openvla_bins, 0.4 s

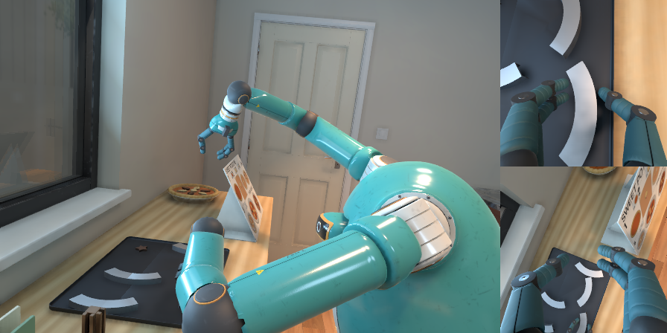R -126 -49 1159, -40 71 57, 90 21 38, 41, tips 0 -30 145, 12 29 147, -12 28 146. L -132 310 910, -17 71 68, 97 25 -1, 44, tips 0 31 146, 12 -30 146, -12 -30 146. Base. Camera 496, 10 -98 -17

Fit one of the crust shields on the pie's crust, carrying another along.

128 128 128 128 128 128 88 128 127 128 128 128 128 128 129 128 128 128 128 128 128 128 66 128 122 127 128 133 127 128 133 127 128 128 128
